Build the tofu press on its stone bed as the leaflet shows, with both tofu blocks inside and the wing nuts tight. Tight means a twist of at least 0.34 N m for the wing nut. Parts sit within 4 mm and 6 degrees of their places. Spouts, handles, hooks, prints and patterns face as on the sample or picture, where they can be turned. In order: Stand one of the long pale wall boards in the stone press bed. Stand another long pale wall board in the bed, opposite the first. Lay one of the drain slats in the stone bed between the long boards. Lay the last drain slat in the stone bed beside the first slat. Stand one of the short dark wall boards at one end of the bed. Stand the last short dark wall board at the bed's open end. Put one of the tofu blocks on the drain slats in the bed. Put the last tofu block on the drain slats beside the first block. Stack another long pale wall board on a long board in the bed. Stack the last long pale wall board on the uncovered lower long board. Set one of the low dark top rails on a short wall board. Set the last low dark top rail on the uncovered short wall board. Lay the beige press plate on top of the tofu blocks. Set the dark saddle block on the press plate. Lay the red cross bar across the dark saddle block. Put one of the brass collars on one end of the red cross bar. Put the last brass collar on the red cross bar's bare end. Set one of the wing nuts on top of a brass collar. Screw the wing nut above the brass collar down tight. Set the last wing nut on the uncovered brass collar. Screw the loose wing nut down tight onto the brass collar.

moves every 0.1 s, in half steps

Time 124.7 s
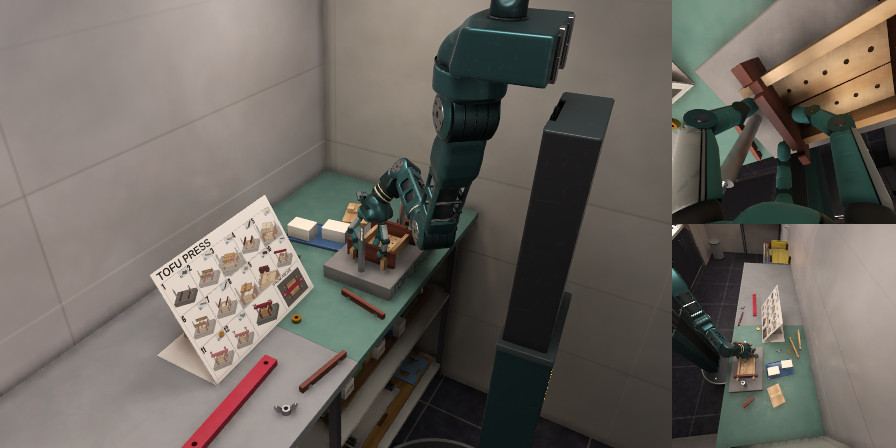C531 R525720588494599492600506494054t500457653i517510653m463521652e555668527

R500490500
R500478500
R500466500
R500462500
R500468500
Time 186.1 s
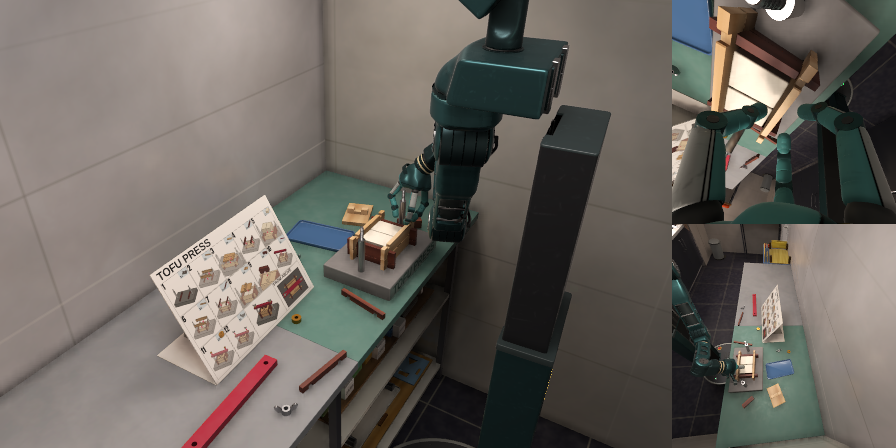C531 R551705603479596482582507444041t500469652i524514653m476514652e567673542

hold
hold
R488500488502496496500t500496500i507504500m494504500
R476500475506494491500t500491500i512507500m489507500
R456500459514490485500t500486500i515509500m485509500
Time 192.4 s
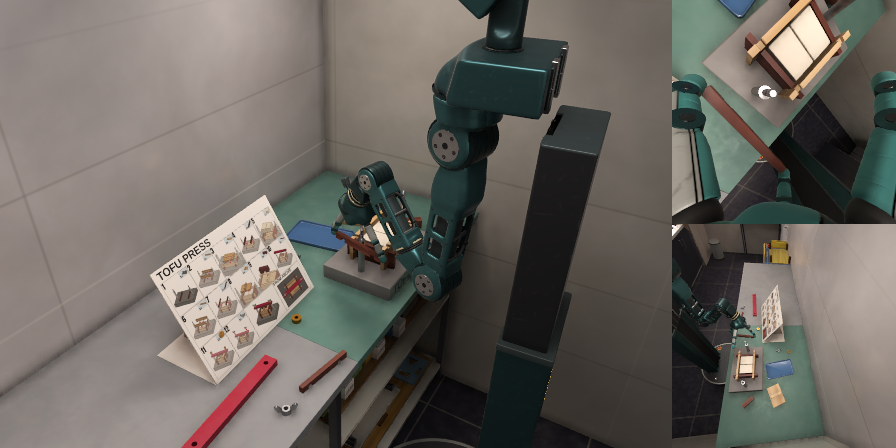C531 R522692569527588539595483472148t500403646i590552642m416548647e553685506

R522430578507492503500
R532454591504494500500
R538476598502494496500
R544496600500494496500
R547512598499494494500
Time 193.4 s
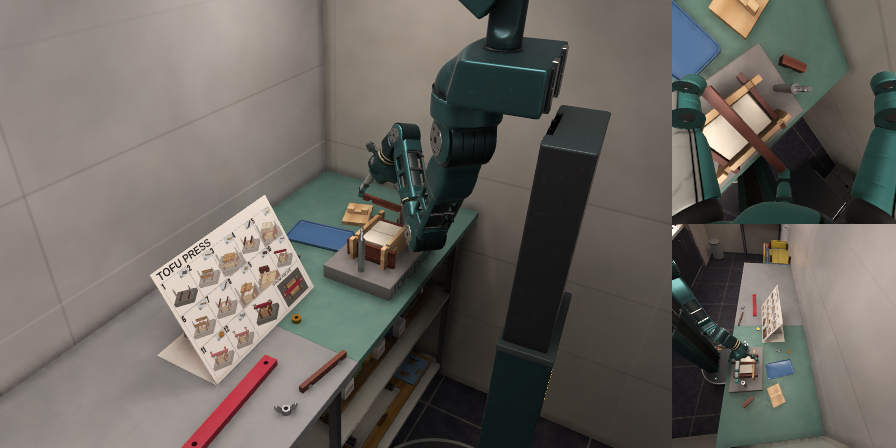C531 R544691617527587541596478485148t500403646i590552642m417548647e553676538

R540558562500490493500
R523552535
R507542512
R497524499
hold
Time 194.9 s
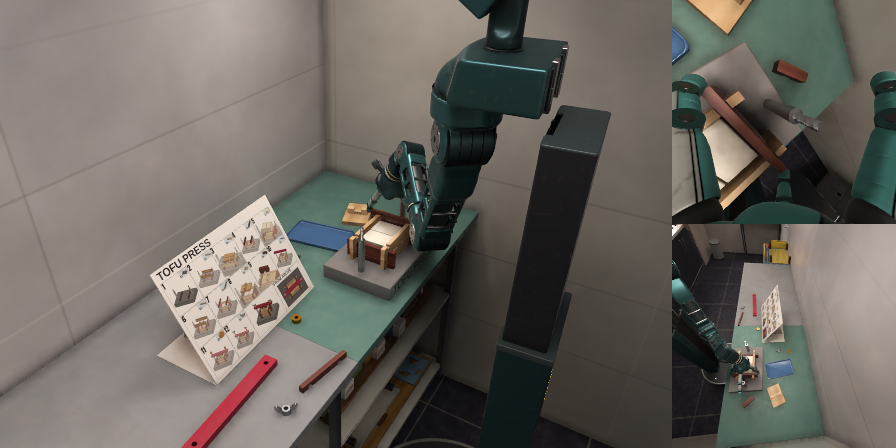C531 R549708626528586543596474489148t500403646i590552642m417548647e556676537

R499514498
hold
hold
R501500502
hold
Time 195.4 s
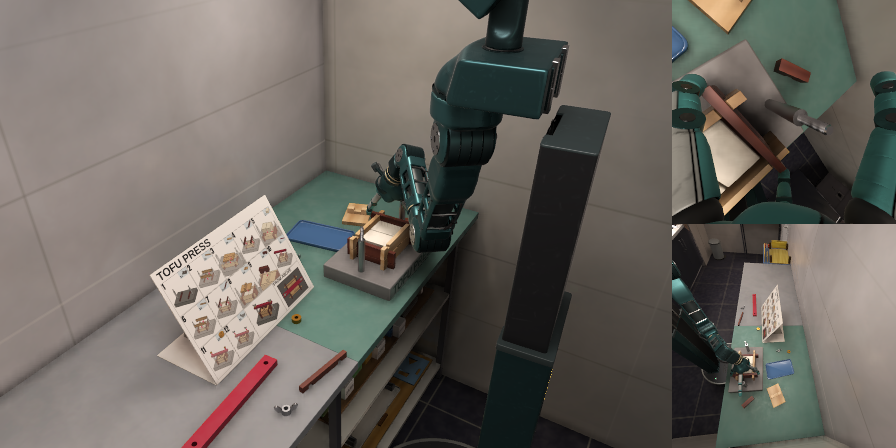C531 R549709626528586543596474489148t500403646i590552642m417548647e556676536

hold
hold
Rt500486489m492505494
Rt500488490m487508489
Rt500493494m483510486
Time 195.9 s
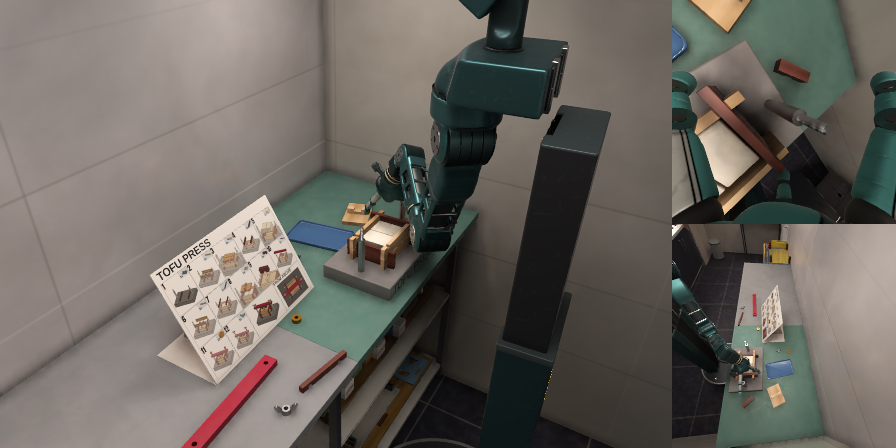C531 R549709626528586543596474489148t500393639i590552642m411551643e556676537

Rt500496497m493504495
Rt500500501m503498502
Rt500502502m507496506
Rm506497504
hold
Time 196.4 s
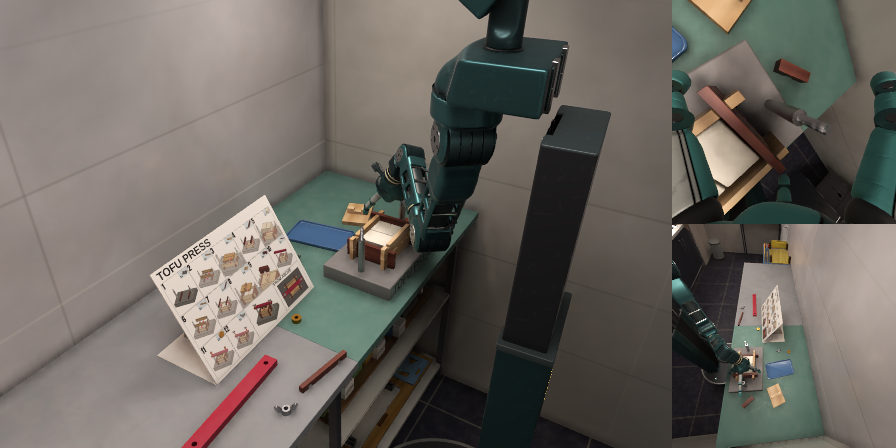C531 R549709626528586543596474489148t500393639i590552642m410552642e556676537

Rt500501501
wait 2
R500490500
R500480500
R500468500
R500462500
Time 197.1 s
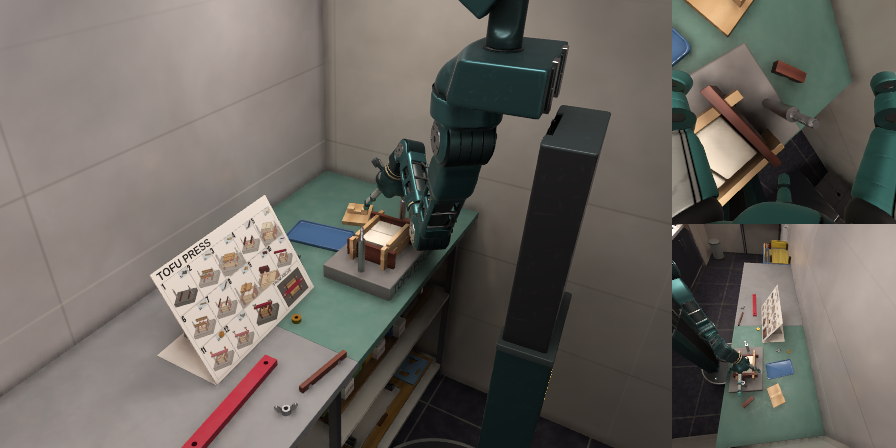C531 R549704626528586543596474489148t500394640i590552642m410552642e556676538

R500466500
R500476500
hold
R500496500
hold
hold
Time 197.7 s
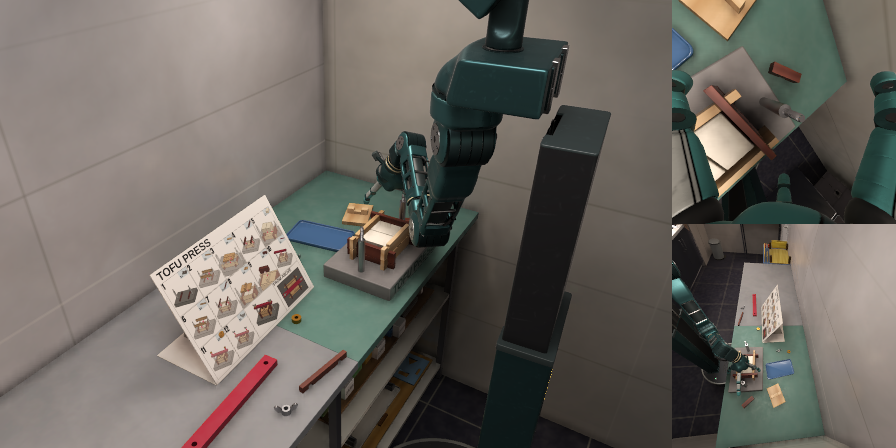C531 R549700626528586543596474489148t500394640i590552642m410552642e555675540

R483500499497496499500t500527513i479488510m522487511
R462500495495492499500t500533513i474485510m527484511
R435502490491486496500t500527508i477487507m523486507
R414504482487482494500i485492502m515492502
R403506472485478495500i488493500m512493500
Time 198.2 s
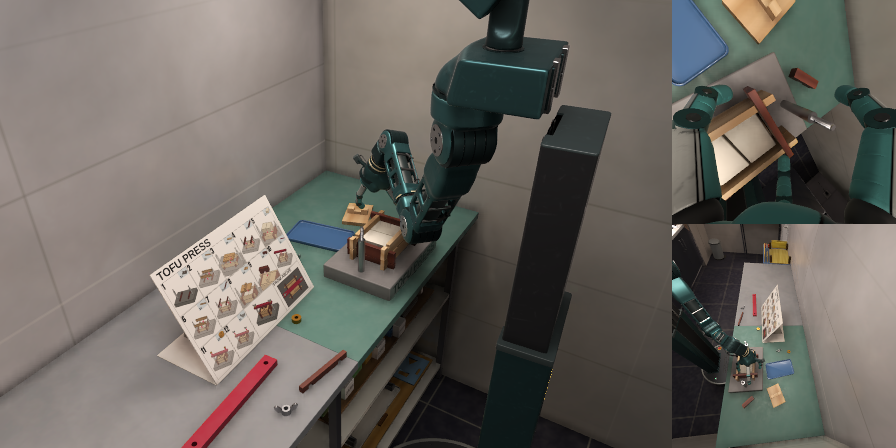C531 R534701623526588539596471502126t500427652i561535652m439535652e550673542

R401506464485478495500t500502500i489494500m512493500
R405508455485478495500t500502500i489494500m511494500
R409508446485478495500t500505500i489493500m511493500
R414510440485480495500t500508500i489494500m511493500
R420512434487480494500t500511500i489494500m511494500
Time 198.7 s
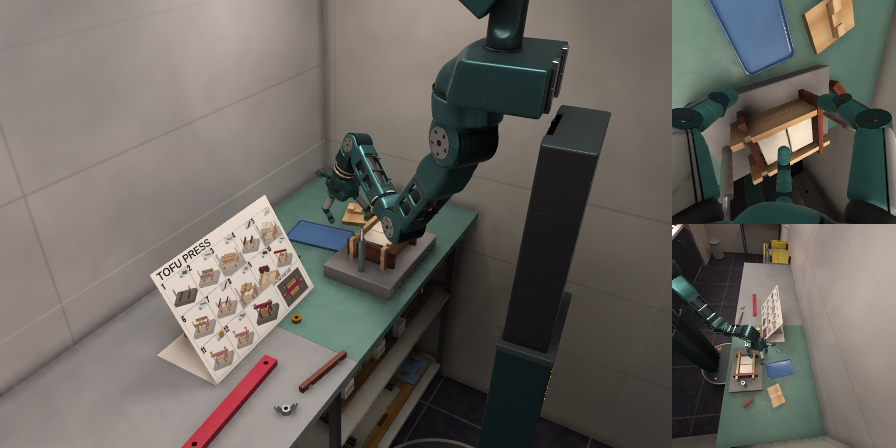C531 R510703609524591532591467524094t500435652i544525652m457525652e540672541

R425514426488480496500t500512500i489494500m511494500
R432514419488482496500t500511500i490494500m510494500
R439514415491482496500t500510500i490494500m510494500
R448518410491482496500t500510500i490494500m510494500
R455520406490482499500t500512500i490494500m510494500
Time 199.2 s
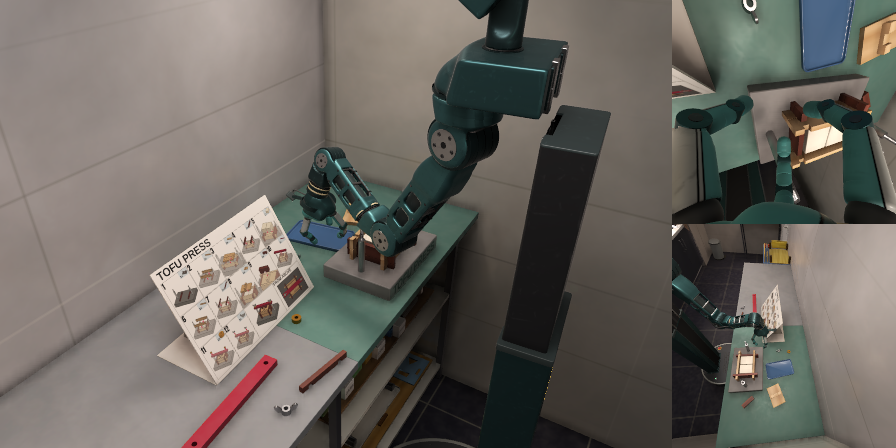C531 R493708586523593528584466543058t500453652i529516652m472516652e533674532

R462520402490482499500t500512500i491495500m505497500
R469520402491482501500t500512500i496498500m504498500
R475520401492480502500t500512500i497498500m503498500
R481520399492480502500t500512500
R486520396490480503500t500503499i494497498m505497498
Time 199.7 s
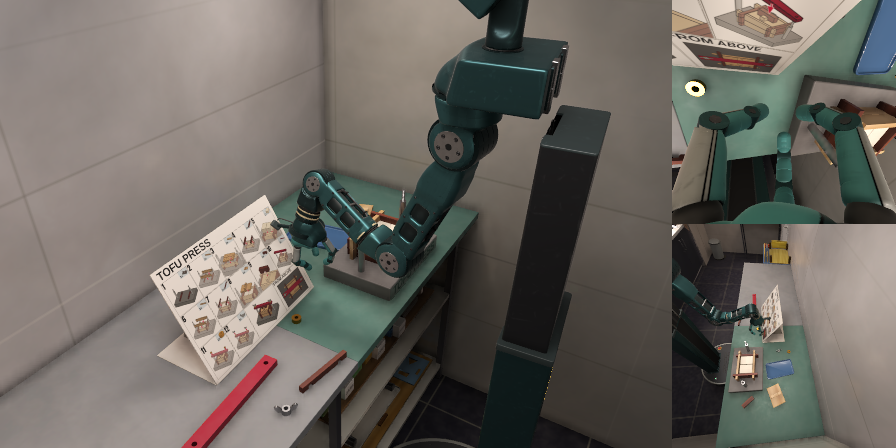C531 R486713559517595525575471559035t500472653i522512652m478512652e535679519

R491518396490480503500t500512495i482490492m518490492
R493518396489478505500t500502500i500500501m500500501
R498518396489476505500t500508498i494496497m506496497
R502516396489476505500t500498503i509505504m491505504
R507516395489474505500t500498502
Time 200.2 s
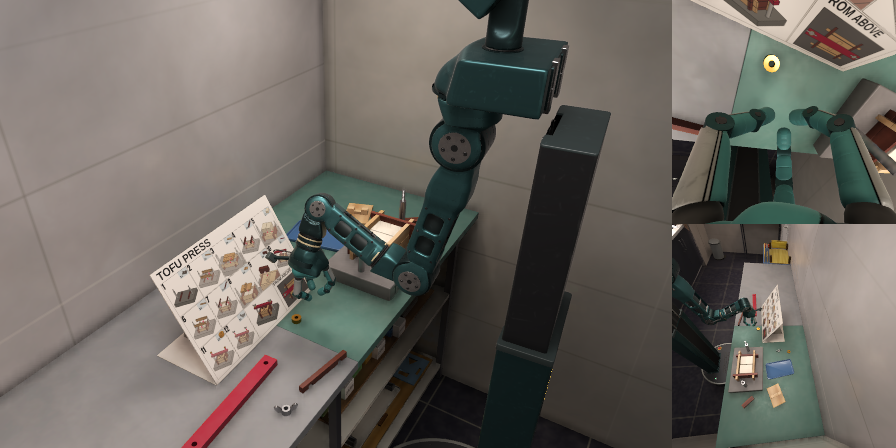C531 R485718531509598519561479576023t500477652i516509651m484509651e544683507

R510514396487472506500
R512514397484470505500
R513514398484470505500
R515514397485468502500
R520516399485468502500
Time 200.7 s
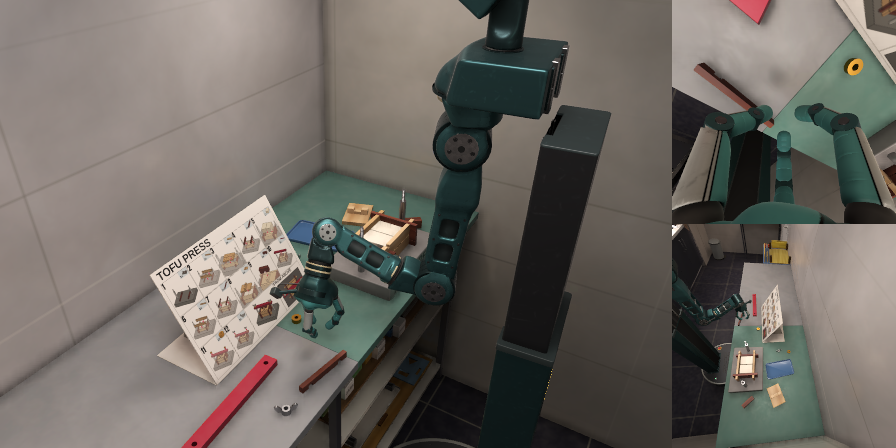C531 R488721503501600509538491592032t500475653i521512653m479512652e554685501

R520520406485470502500
R519522419486472499500
R513526448490482499500
R505526478496492500500
R501518495
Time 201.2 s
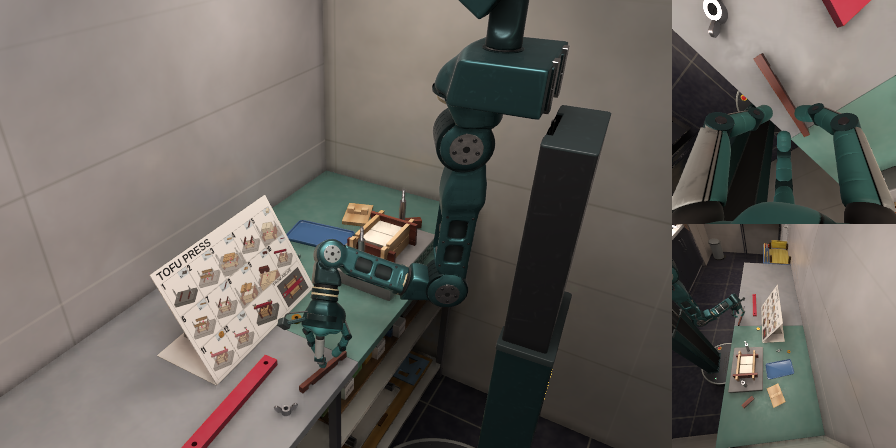C531 R491728488500600501521499598032t500475653i521512653m479512652e559685499

hold
hold
hold
R500516500498500501500
R500530500
R500540500
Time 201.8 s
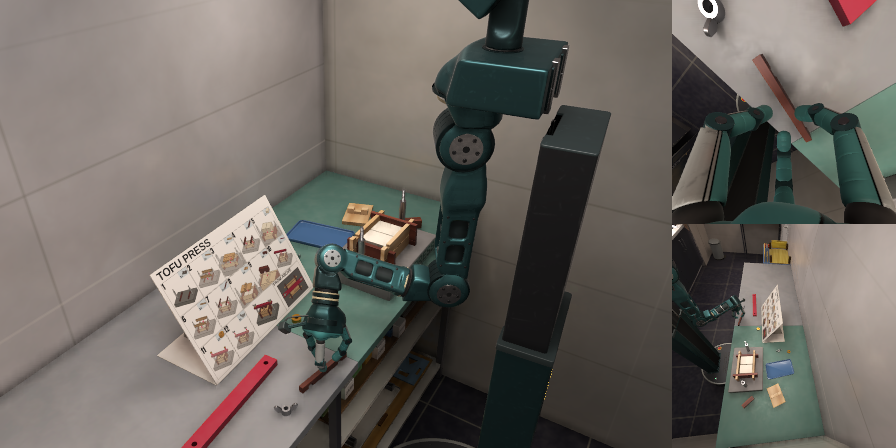C531 R492731488500600500521500598032t500475653i521512653m479512652e560685499

R500542500
R502536499
R500524500
R500512500
hold
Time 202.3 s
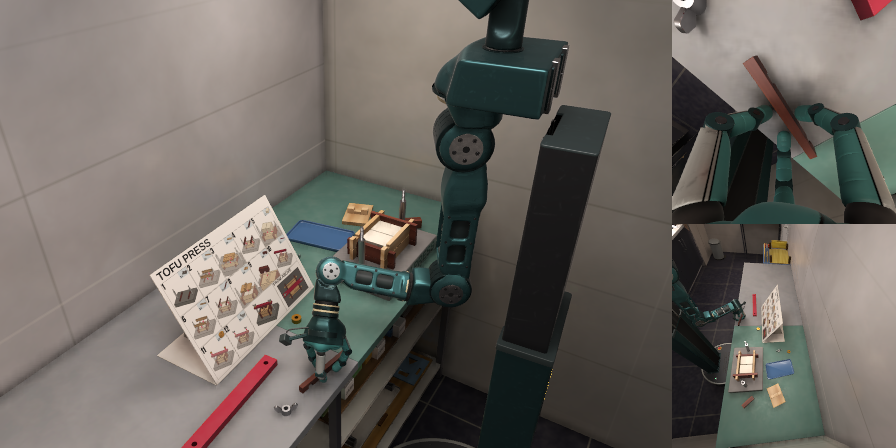C531 R492739488500600500521500598032t500475653i521512653m479512652e561685499

hold
hold
Rt500512500i490494501m510494500
hold
Ri490494499
R500500500499500498500t500506499i490494497m506497499
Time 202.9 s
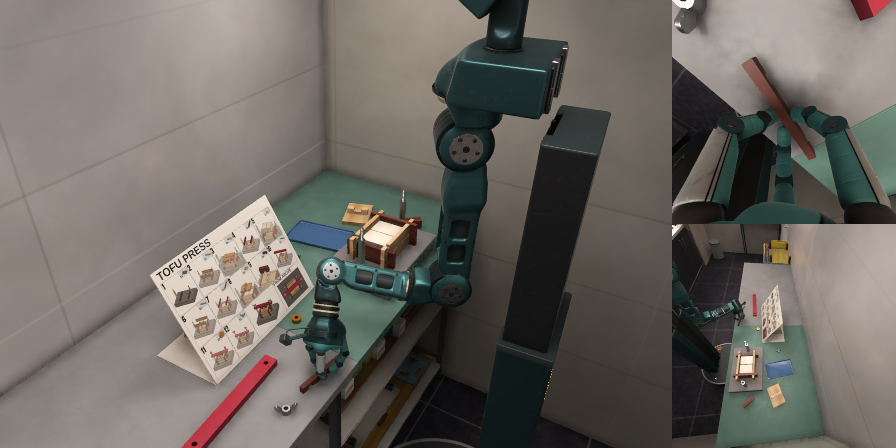C531 R492739488500600500521500598016t500484654i515509655m486508654e561685499

Rt500509497i486492494m508495497
Rt500512496m511494496
Rt500513494m513493494
Rt500514493m514492493
Rt500513493i486492494m513492493
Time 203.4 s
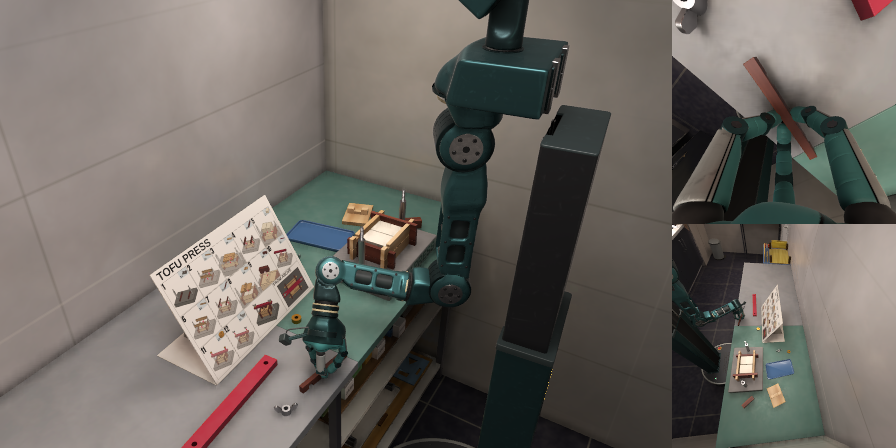C531 R492739488500600500521500598010t500490652i516509656m490506653e561685499

hold
hold
R500486500
R501468502
R502450508500502500500
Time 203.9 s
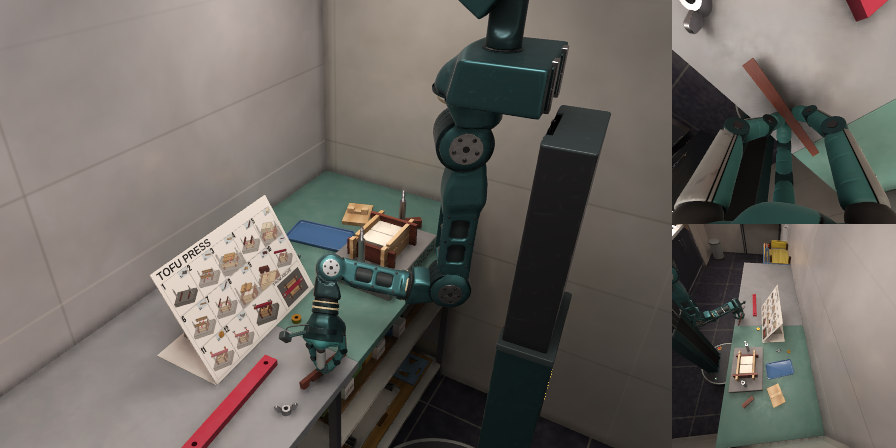C531 R492736488500600500521500598007t500493651i517510657m493504652e561685499

R505442520500508500500
R512440547501520502500
R520442572503530501500
R524448582503534501500
R520454579502536503500
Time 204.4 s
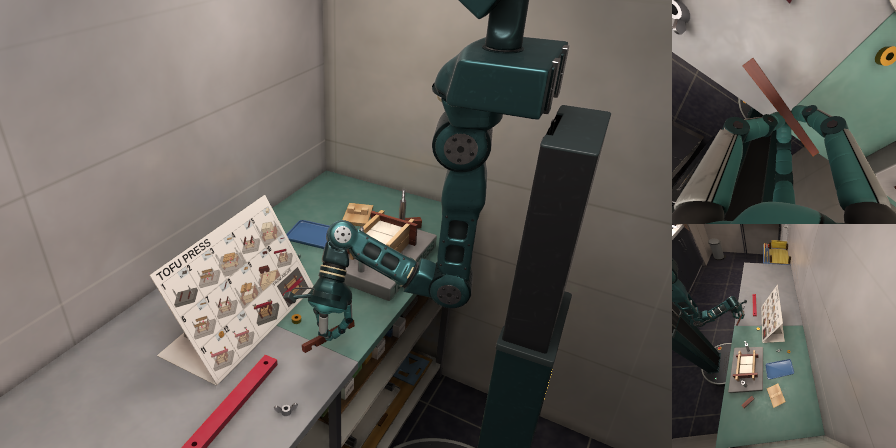C531 R495721502499600500540500592007t500493651i517510657m493504652e562685499

R518458576503538505500
R517458574504538507500
R516458572505536509500
R516458572503536510500
R516458572503536510500
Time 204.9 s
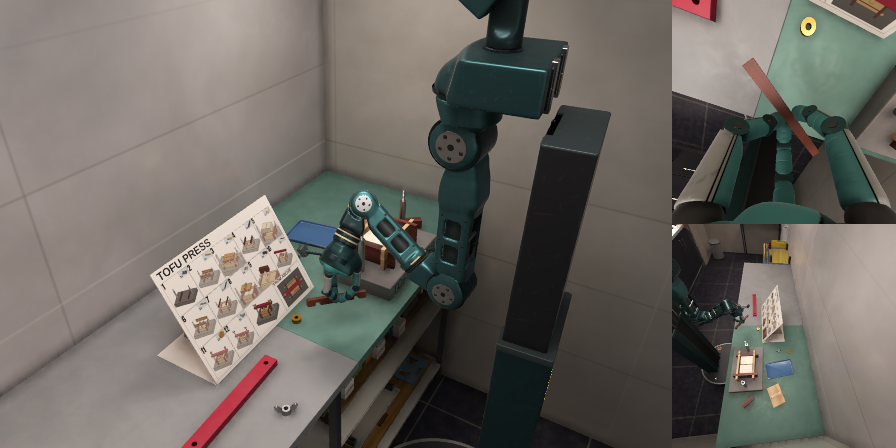C531 R500709521492600504568503573007t500493651i517510657m493504652e562685497

R516458572506536510500
R517458574507536512500
R518458576509536511500
R519458577509534511500
R521456581509534511500
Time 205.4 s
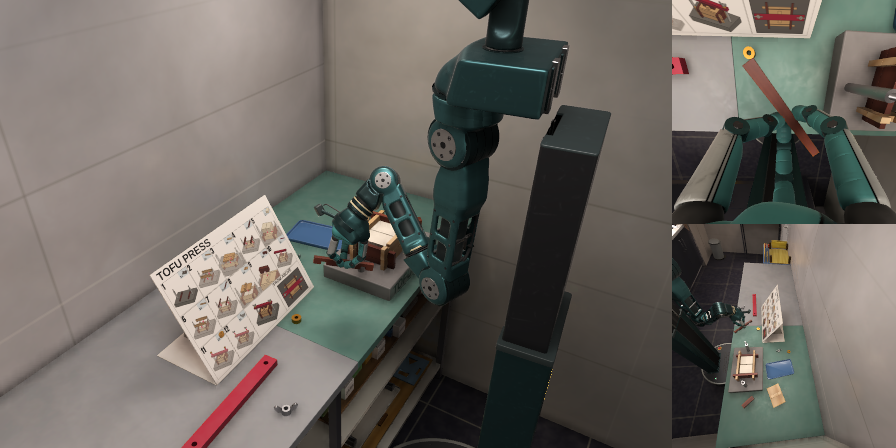C531 R504698542484598513588508548007t500493651i517510657m493504652e558685501

R526458585508534509500
R529460590509536506500
R532464595508536505500
R535470596507534503500
R537484597501532497500
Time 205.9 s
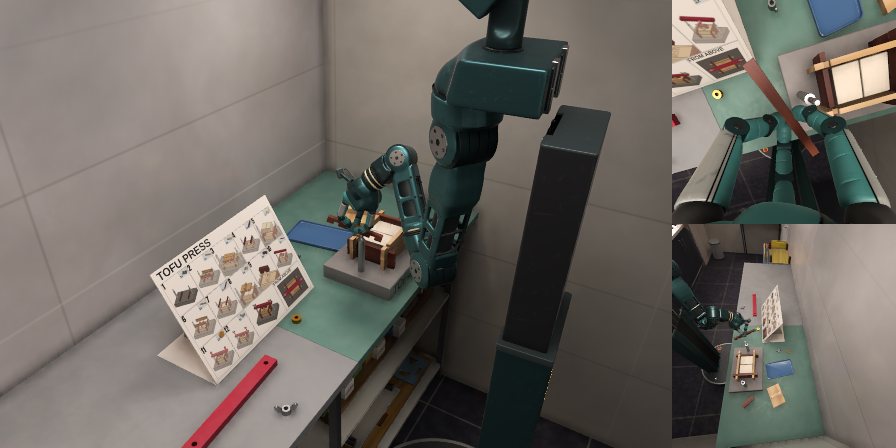C531 R512688566484596524598512518007t500493651i517510657m493504652e554684514

R539500596495530491500
R539526584488526484500
R535552565483522480500
R525574541483514480500
R517584520488508484500
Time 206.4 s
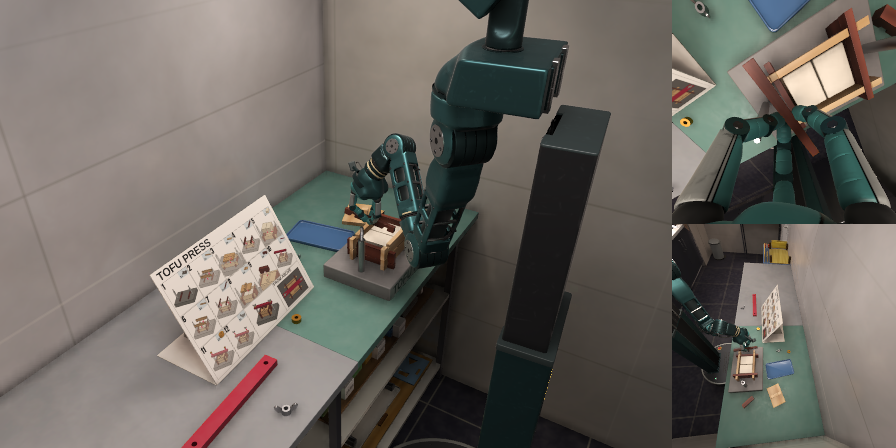C531 R522697586502599514600499496007t500493651i517510657m493504652e552680526

R509570504494502490500
R503546498
R499522498
hold
hold
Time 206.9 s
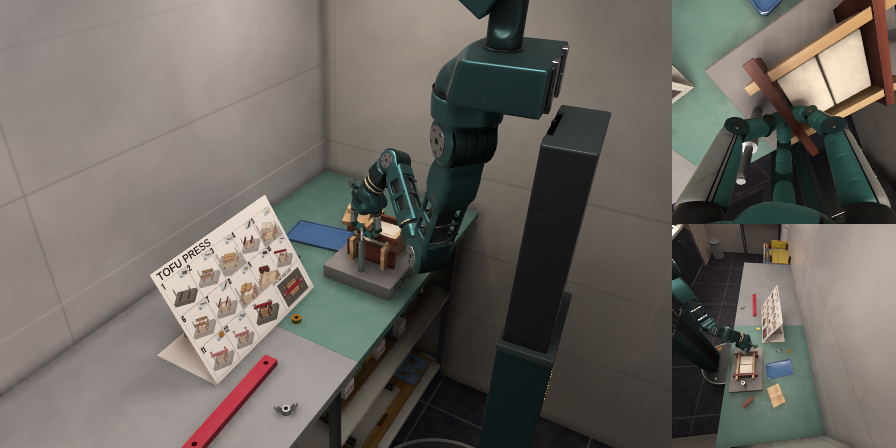C531 R523708586506599512600494495007t500493651i517510657m493504652e553681523

hold
R499502498501502497500
R498504497501504495500
R498504497503504493500
R496504498505504492500
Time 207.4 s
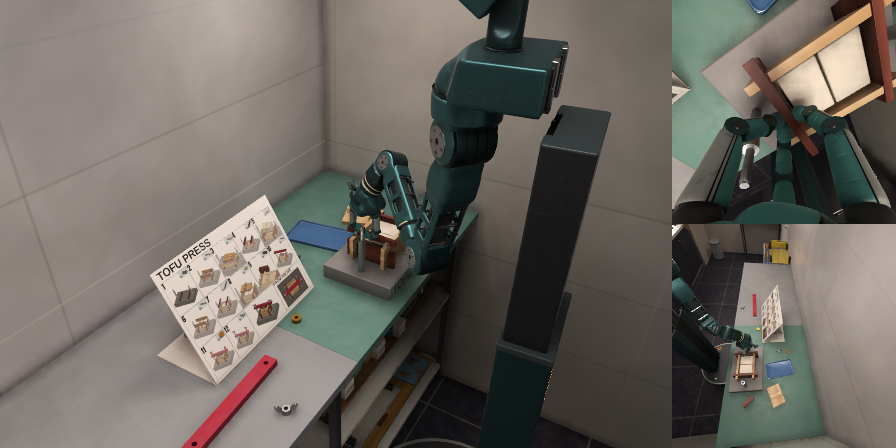C531 R523709586510599513599491492007t500493651i517510657m493504652e552682522

R496508498503504493500
R499512498501502495500
R500514500
R500516500
R500518500
